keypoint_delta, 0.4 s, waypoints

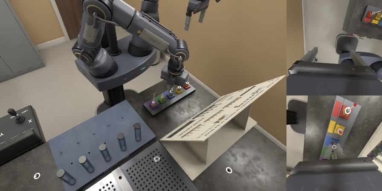R 134 596 533, 0 100 0, 86 0 -52, 14. L 264 425 848, 0 100 0, -74 0 -67, 110. Base. Camera 664, 0 77 64, 100 0 0

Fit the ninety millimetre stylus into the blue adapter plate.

R500501500517499499482499502 L500500500500500499500500499 B500500500
